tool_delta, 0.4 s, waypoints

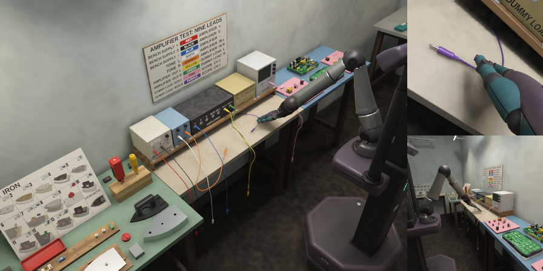R 296 1312 1554, 4 100 -5, -66 6 75, 27, tips 55 104 75, 26 140 101, 5 152 104, -17 143 100, -40 123 85. Base. Camera 2113, -4 65 76, 100 6 0

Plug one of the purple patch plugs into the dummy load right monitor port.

R471461496507500500499i500503496m500499500r500502497l500500500 B500500500
